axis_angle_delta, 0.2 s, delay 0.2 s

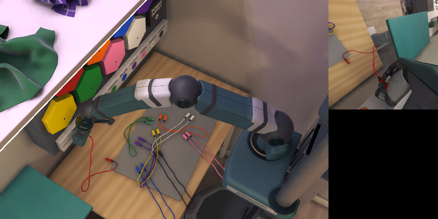R 709 257 296, 46 -45 -77, -1 86 -51, 2, tips 19 33 107, 19 54 108, 7 46 63. Base. Camera 95 681 1493, 27 -48 -83, -86 -51 1

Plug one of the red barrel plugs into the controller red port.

position: 0.5 0.3 0.7; rotation: -0.51 0.33 0.79 1.9; gripper: 0.0; thumb: -0.1 1.7 -1.0; index: 0.5 -2.0 -1.7; middle: 0.0 0.0 0.0
base: 0.0 0.0 0.0
